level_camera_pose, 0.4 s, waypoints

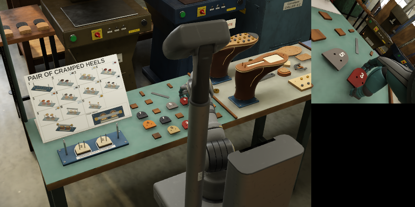R 129 1116 1569, 0 100 0, -45 0 89, 58, tips 13 4 105, 18 74 105, 3 74 105. Base. Camera 1133, -1 59 81, 100 2 0
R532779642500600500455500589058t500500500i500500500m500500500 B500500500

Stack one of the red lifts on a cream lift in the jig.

R532778642500600500455500589036t501515499i500490499m500494500
